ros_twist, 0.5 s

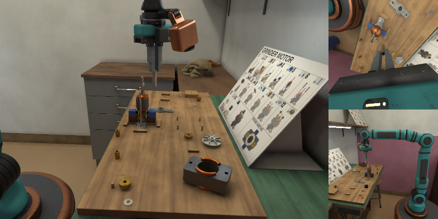R 613 166 218, 1 1 -100, 61 79 1, 11. Camera 807 -484 357, -22 90 -38, 97 25 2

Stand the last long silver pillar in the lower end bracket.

twist: {linear: {x: -0.055, y: -0.037, z: -0.003}, angular: {x: 0.00, y: 0.00, z: -0.50}}
gripper: {position: 0.000}
